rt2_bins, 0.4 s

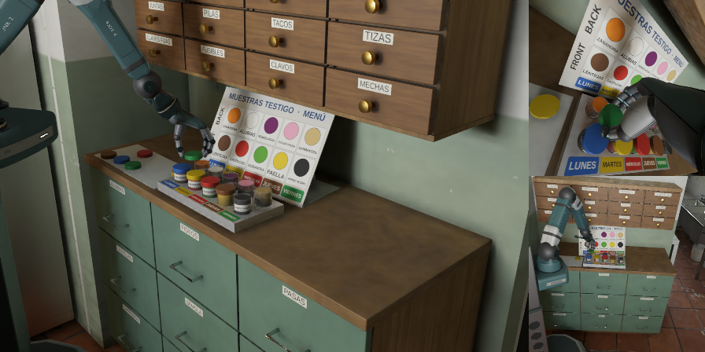R 475 320 957, -1 0 -100, 81 58 -1, 46, tips 15 16 124, 21 77 125, 4 77 125. Base. Camera 1117 -1047 1500, -28 88 -38, 95 30 0

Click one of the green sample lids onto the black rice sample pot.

0 188 82 132 127 128 94 172 128 128 128 128 128 128 128 128 128 128 128 128
